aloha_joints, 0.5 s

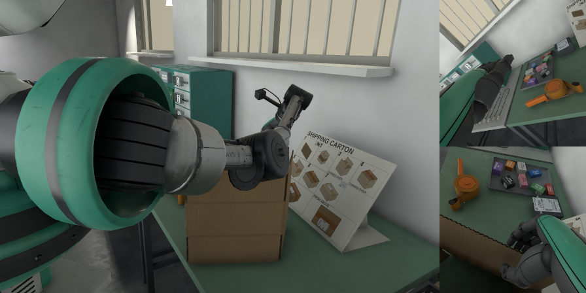R joints 67 24 -15 45 53 -89 -17, 636 -289 256, -26 25 -93, 92 36 -16, 30, tips 15 24 124, 21 69 125, 3 69 125, -12 70 122, -28 72 109. L joints 81 91 -76 124 78 -31 16, 493 268 349, 38 -19 -91, -82 39 -42, 29, tips 56 -104 75, 26 -141 100, 5 -153 102, -18 -145 98, -40 -123 85. Torso joints 326. Base. Camera -256 -414 574, 91 27 -31, 29 -96 1
[1.416, 1.585, -1.328, 2.165, 1.364, -0.534, 0.272, 0.30, 0.056, -0.104, 0.075, 0.026, -0.141, 0.100, 0.005, -0.153, 0.102, -0.018, -0.145, 0.098, -0.040, -0.123, 0.085, 1.165, 0.427, -0.263, 0.794, 0.920, -1.551, -0.292, 0.31, 0.015, 0.024, 0.124, 0.021, 0.069, 0.125, 0.003, 0.069, 0.125, -0.012, 0.070, 0.122, -0.028, 0.072, 0.109, 0.326, 0.000, 0.000, 0.000]

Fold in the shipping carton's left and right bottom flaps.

[1.416, 1.585, -1.328, 2.165, 1.362, -0.535, 0.274, 0.30, 0.056, -0.104, 0.075, 0.027, -0.144, 0.096, 0.005, -0.153, 0.102, -0.018, -0.144, 0.098, -0.040, -0.123, 0.085, 1.198, 0.483, -0.221, 0.998, 0.933, -1.654, -0.221, 0.31, 0.015, 0.023, 0.124, 0.021, 0.070, 0.125, 0.003, 0.069, 0.125, -0.012, 0.070, 0.122, -0.028, 0.072, 0.109, 0.326, 0.000, 0.000, 0.000]
